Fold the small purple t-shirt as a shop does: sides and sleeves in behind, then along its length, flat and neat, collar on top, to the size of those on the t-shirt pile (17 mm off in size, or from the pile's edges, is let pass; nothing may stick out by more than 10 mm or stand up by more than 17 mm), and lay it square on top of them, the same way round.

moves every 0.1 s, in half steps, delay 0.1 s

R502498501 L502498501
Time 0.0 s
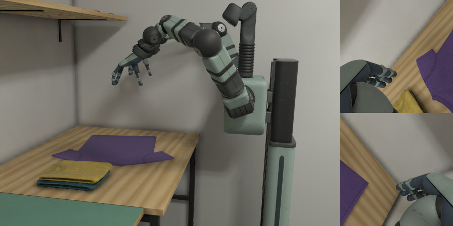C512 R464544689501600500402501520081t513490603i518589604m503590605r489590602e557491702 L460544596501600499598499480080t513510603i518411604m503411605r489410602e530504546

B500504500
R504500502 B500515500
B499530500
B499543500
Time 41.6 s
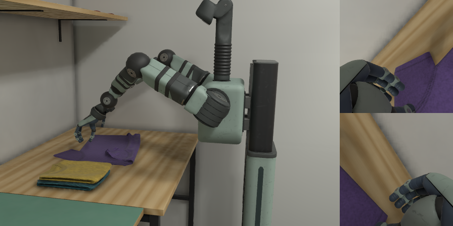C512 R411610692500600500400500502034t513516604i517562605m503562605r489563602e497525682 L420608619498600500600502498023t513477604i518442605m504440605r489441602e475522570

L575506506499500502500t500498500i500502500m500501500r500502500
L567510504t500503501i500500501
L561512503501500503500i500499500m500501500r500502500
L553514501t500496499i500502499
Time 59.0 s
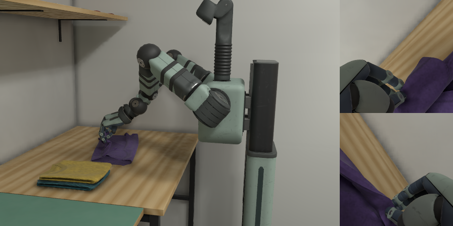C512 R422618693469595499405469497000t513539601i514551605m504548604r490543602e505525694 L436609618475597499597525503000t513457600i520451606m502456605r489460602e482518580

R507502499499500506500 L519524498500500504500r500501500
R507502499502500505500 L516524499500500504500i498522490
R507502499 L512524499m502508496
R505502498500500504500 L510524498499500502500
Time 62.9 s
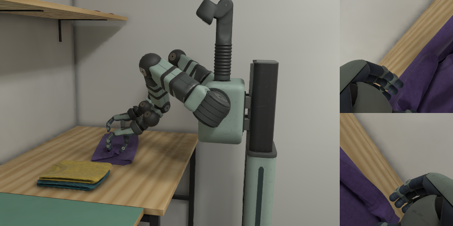C512 R431618693461592499408461497034t513516604i517563605m503563605r489563602e510525700 L445616619468595499595532503035t513485604i518437605m503437605r490437602e483526588

hold
R504496497
hold
hold
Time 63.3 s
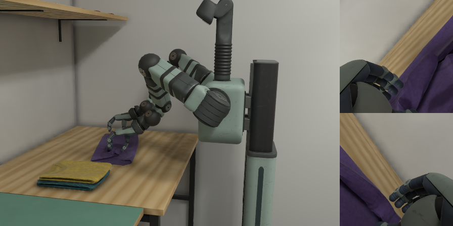C512 R432617693461592499408461497034t513516604i518563605m503563605r489563602e510524700 L446616619468595499595532503034t513484604i518437605m503437605r490437602e483526589

R504494497t500498500i500502500m500502500r500502500 L498494499502500496500t500501500i500499500r500499500
R504490497499500497500 L495490502501500494500m500499500
R505486498500500496500t500495500i500505500m500505500r500505500 L490488502502500492500r500499500
R505486498501500494500t500498500i500501500m500501500r500501500 L489490504500500491500t500501500i500499500r500499500
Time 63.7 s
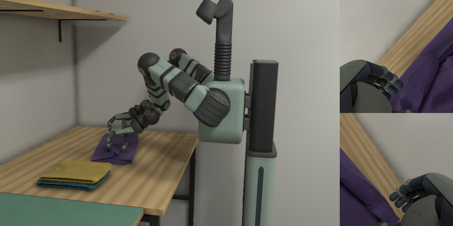C512 R433616693462593499407462497038t513514604i518565605m503565605r489566602e511522699 L444615619472596499596528503035t513485604i518437605m503437605r490436602e482524586

R505486498501500494500t500496500i500504500m500504500r500504500 L488488503501498489500m500499500r500499500
R504486500502502492500t500499500i500501500m500501500r500501500 L487488505501500489500t500502500i500499500m500499500r500498500
R505486498502502492500t500495500i500505500m500504500r500504500 L487488505501500489500t500501500r500499500
R506486496502500492500t500499500i500501500m500501500r500501500 L485488504500500487500t500502500i500499500m500499500r500499500
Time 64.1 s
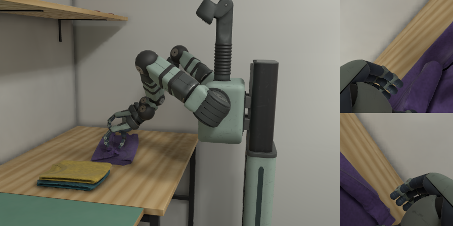C512 R433613693467595500405467498044t512511604i518568605m503568605r489568602e512518697 L441613620480598499598520504037t513486604i518436605m503436605r489435602e480522581

R508488497500500491500t500496500i500504500m500504500r500504500 L484490506500500487500t500501500r500499500
R507490499500500491500t500499500i500501500m500501500r500501500 L484490506502500487500t500501500i500498500m500499500
R507492499500500491500t500495500i500504500m500504500r500504500 L486492506503500486500t500501500i500499500r500499500
R505492498500500491500t500499500i500501500m500501500r500501500 L486494506501500485500i500499500m500498500r500499500
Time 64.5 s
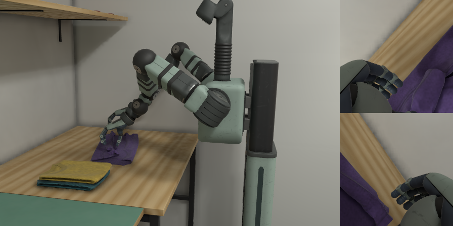C512 R435612693473596500404473498050t512508604i518571605m503570605r489571602e513515695 L439611622488599500599512504039t512487604i518435605m503435605r489434602e478522576

R506494496500500491500t500496500i500504500m500504500r500504500 L486496506501500485500t500501500i500499500m500499500r500499500
R506496496500500491500t500499500i500501500m500501500r500501500 L486496506501500485500t500501500m500499500r500499500
R505498498502500492500t500495500i500504500m500505500r500504500 L488498505501500485500t500501500i500499500r500499500
R505502498502500492500t500499500i500501500m500501500r500501500 L490502506501500485500t500502500i500499500m500499500r500498500
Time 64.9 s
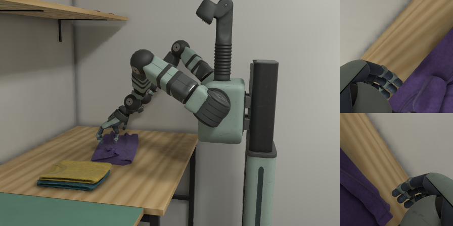C512 R436611693480598500402480498056t512505604i518574605m503574605r489574602e513513693 L435611624501600500600499504041t512488604i518434605m503433605r489433602e477523574

R505504498500500491500t500496500i500504500m500504500r500504500 L489504504501500485500
R505506498500500491500t500493500i500506500m500506500r500507500 L489504504503502486500i500499500m500499500
R504508497500500491500t500490500i500509500m500510500r500510500 L491504505503502486500i500499500m500499500
R504510495500500491500t500489499i500508500m500511500r500511500 L494506504500500487500t500501500i500498500m500498500r500499500
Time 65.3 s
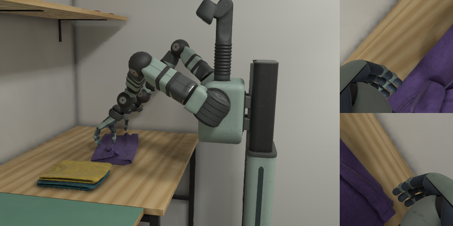C512 R437613693486599500401486498067t512499605i518579605m503579605r489580603e512513691 L433612625511599501599489503044t512489604i518433605m503433605r489432602e475525574

R504512497500500491500t501492499i500506500m500509500r500508499 L496510503500500487500
R503512499502500492500i500505499 L497510501502500487500t500501500r500499500
R503514499502500492500 L498512499501500489500r500499500
R502514496501500494500t500499500 L498512499501500489500t500502500i500499500m500499500r500499500
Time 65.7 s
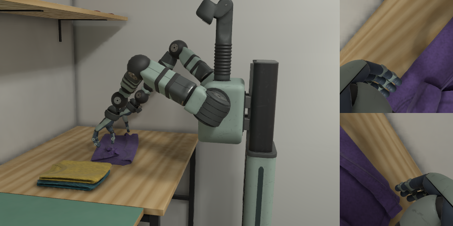C512 R438616693493600500400493498081t513490603i518587605m503589605r489589602e510514690 L432614626521598501598479503046t512490604i518431605m503431605r489431602e474528574

R502514496501500494500 L500510500501500489500r500499500
R503514499501500494500 L500510500500500491500r500499500
R501512498500500496500 L503512499500500491500i500499500m500499500r500499500
R501510498500500496500 L503510499501500494500
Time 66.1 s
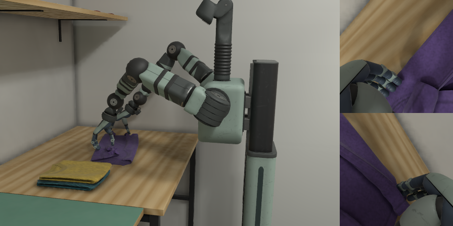C512 R438619693498600500400498498081t513489603i518589604m503590605r489590602e507516689 L432617626529596501596471503048t512491604i518430605m503430605r489430602e473531575

R501506498 L504504497500500496500
L502500496
R502498496
hold
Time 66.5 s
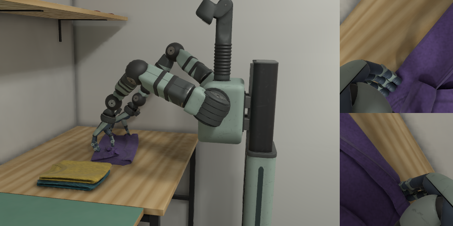C512 R438621692499600500400499498081t513489603i518589604m503590605r489590602e507517689 L432618626531595501595469503049t512492604i518430605m503430605r489429602e473531576

Rt500503501i500498501m500498500r500497500
Rt500505502m500499500r500496500 L511498496
R503498499t500513503i500494502m500496500r500495500 L518498495
Rt500524503i499488503m500493501r500496500 L521496494
Rt501534501i499481503m500489501r500496500 L521496494
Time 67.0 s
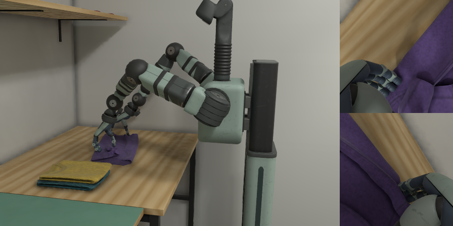C512 R438621693499600500400499498070t513502606i518583606m503586606r489584602e507517689 L435618626531595501595469503049t512492604i518430605m503430605r489429602e473530575

Rt501529499i499484502m500490500 L521498494
Rt501519497i500489500r500497500 L521498494
Rt502521489i500478494m500479497r500495500 L522498495
R504498497t501512493i500485496m500482498r500494500 L522498495
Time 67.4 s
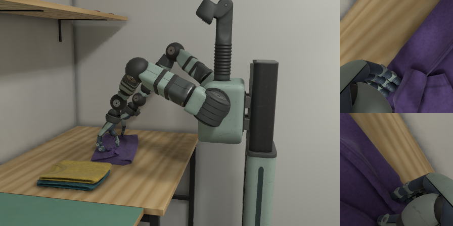C512 R438621693499600500400499498029t514530605i517566608m503576606r489581602e507517689 L439617625531595501595469503049t512492604i518430605m503430605r489429602e473528573

Rt500499498i500495497m500490499 L521498493
Rt498486504m500497500r500488501 L521498494
Rt498477505i501510501m500503501r500488501 L520498496e496504494
Rt499484504i501505501m500499501r500489500 L521498497
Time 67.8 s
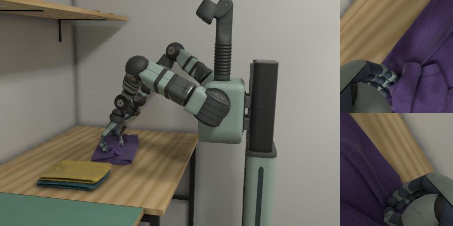C512 R438621692499600500400499498020t513527603i517557604m503561604r489569603e507517689 L444617625531595501595469503049t512492604i518430605m503430605r489429602e473528572

R503498499t499487502i501506501m500503501r500496500 L521498497
Rt500495500i500502500m500501500r500497500 L522498500
Rt500495500i500505500m500504500r500502500 L521498499
Rt500499500i500501500m500501500r500499500 L521500499
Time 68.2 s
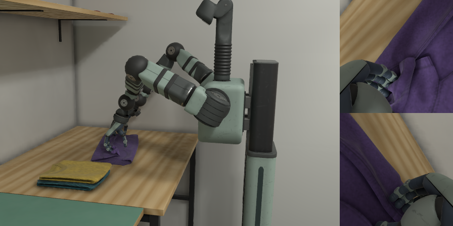C512 R438621693499600500400499498034t513516604i518563605m503563605r489564602e507517689 L447617625531595501595469503049t512492604i518430605m503430605r489429602e473527571

Rt500496500i500503500m500503500r500503500 L521500499
Rt500499500i499500500m501500500r500500499 L521500497
R504498497i499500500m501500500 L521498497
Rt500503500i500498500m500498500r500498500 L521498499
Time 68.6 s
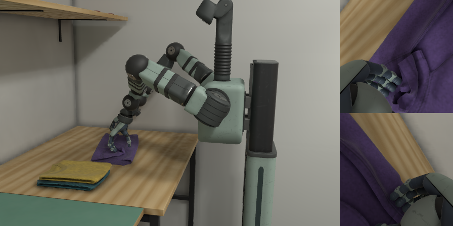C512 R438621693499600500400499498039t513513604i517565605m504565605r489565602e507517689 L451617625531595501595469503049t512492604i518430605m503430605r489429602e473526571

Ri500499500m500499500r500496500 L521500499
Rt501513498i500494499m500497499r500494501 L521500499
Rt502523494i500487498m500493499r500495500 L521500499
Rt503530490i500483496m500490498r500496500 L523500498
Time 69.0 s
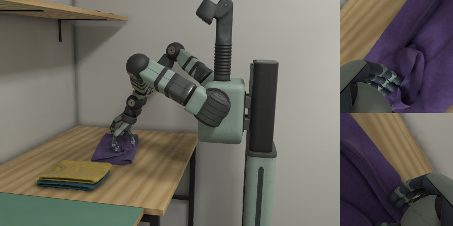C512 R439621693499600500400499498022t513525603i517558604m504561605r489560602e507517689 L456617625531595501595469503049t512492604i518430605m503430605r489429602e474525572

R504498497t502524491i500485496m500490498r500496500 L523500498
Rt501511496i500491498m500493499r500494500 L521500499
R503498499t498482507i500507503m500503502r500499500 L521500499
Rt498484507m500504502r500498500 L521500499
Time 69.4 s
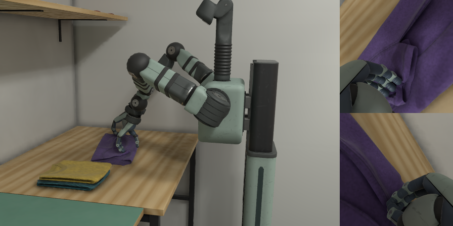C512 R439621692499600500400499498000t514542598i518549603m504552603r489555602e507516689 L460617625531595501595469503049t512492604i518430605m503430605r489429602e475525572

Rt498484506i500505502m500502502r500501500 L521500499
L519500498
L512500497
hold
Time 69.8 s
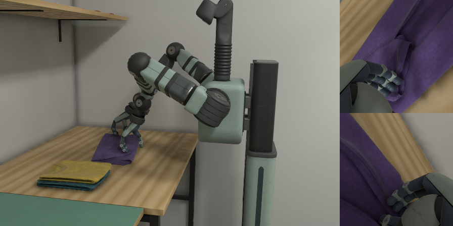C512 R439621693499600500400499498017t512525605i517555605m504555606r489556602e507517689 L464618625531595501595469503049t512492604i518430605m503429605r489429602e475525573

Rr500499500
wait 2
R501494498500502500500 L503494499502506501500
R502488496500506500500t500499500r500501500 L501488498501512503500
R502486496500508500500 L500484496503518504500
